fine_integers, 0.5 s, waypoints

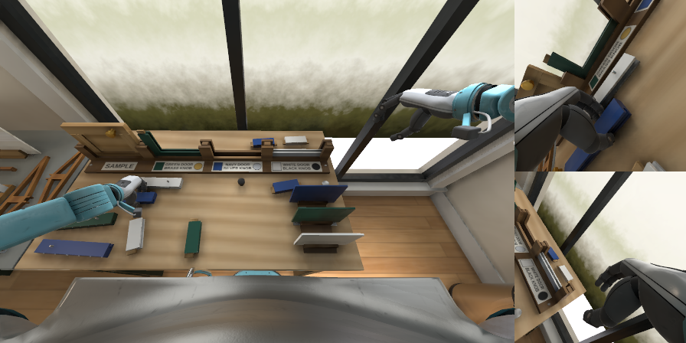R 483 -345 261, 19 7 -98, 91 37 21, 48, tips 15 15 124, 23 78 125, 6 79 126. L 395 419 17, 0 26 -97, -100 -3 0, 30, tips 16 -24 123, 24 -69 125, 7 -70 125. Base. Head 0 56. Camera 132 0 571, 56 0 -83, 0 -100 0
48321,-34453,26113,16832,24946,2540,4834,1482,1506,12449,2348,7826,12538,597,7855,12572,39524,41858,1694,-21158,20510,2726,3022,1577,-2437,12349,2402,-6945,12489,676,-6974,12471,0,0,0,-3,9782

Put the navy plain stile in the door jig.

48341,-34404,26083,16831,24945,2540,4828,1520,1451,12447,2351,7807,12537,594,7885,12572,39491,41840,5451,-21132,20660,2772,1522,1945,-6309,10698,2128,-4875,11807,562,-5021,11672,15,9,-3,-1,9783
